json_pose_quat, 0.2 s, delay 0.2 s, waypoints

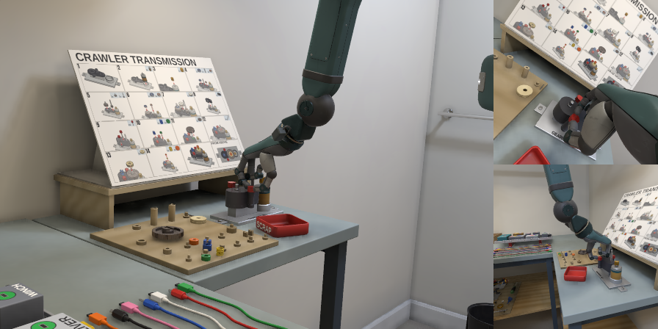R 599 -111 65, 12 9 -99, 92 -39 8, 6, tips 18 32 106, 19 60 108, 7 45 63. Base. Camera 125 1036 336, 39 -91 -17, -92 -40 5
{"arm": {"position": [0.599, -0.111, 0.065], "rotation": [0.003, -0.830, -0.553, -0.077], "gripper": 0.006, "thumb": [0.018, 0.032, 0.106], "index": [0.019, 0.060, 0.108], "middle": [0.007, 0.045, 0.063]}, "base": [0.000, 0.000, 0.000]}

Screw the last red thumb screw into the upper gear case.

{"arm": {"position": [0.600, -0.112, 0.064], "rotation": [0.000, -0.827, -0.556, -0.078], "gripper": 0.008, "thumb": [0.009, 0.031, 0.106], "index": [0.028, 0.062, 0.108], "middle": [0.007, 0.044, 0.068]}}
